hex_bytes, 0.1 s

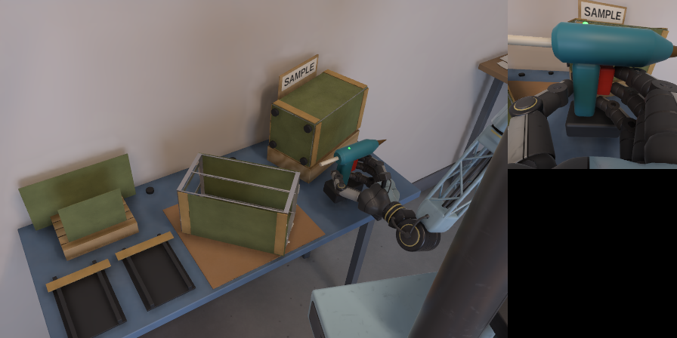R 295 865 997, -49 2 87, 87 -1 49, 56, tips 0 -40 176, 30 39 178, 0 39 178, -30 16 179. Base. Camera 986, 2 65 76, 100 -3 0

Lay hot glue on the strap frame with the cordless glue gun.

8927B57809748527F0BA5800800800800800800800800800800800800800800800
